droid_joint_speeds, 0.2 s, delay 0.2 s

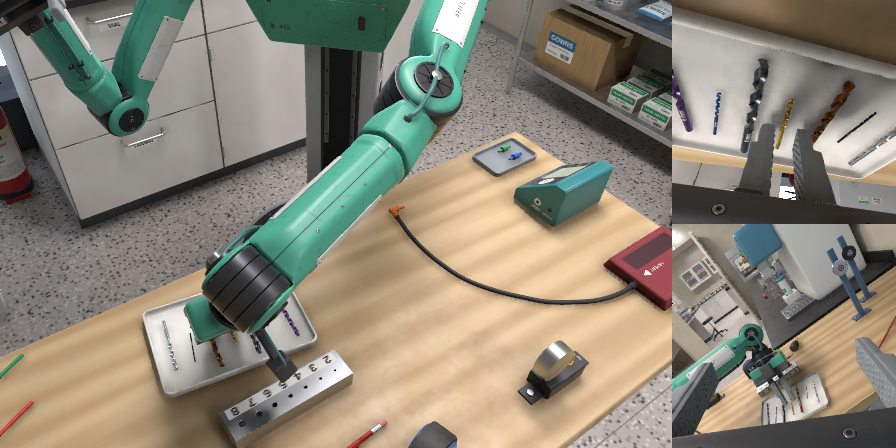R joints 20 24 27 132 -109 77 9, 536 -330 317, 83 56 -7, 49 -78 -39, 110. L joints 76 -5 -68 23 -87 99 -113, 719 -14 26, -40 -34 -85, 65 -76 0, 16. Torso joints 619. Camera 1187 216 684, -72 -13 -69, -19 98 2

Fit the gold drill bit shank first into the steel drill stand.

[0.00, 0.00, 0.00, 0.00, 0.00, 0.00, 0.00, 0.00, -0.02, 0.00, 0.00, 0.00, 0.00, -0.01, -0.01, 0.86, 0.000]
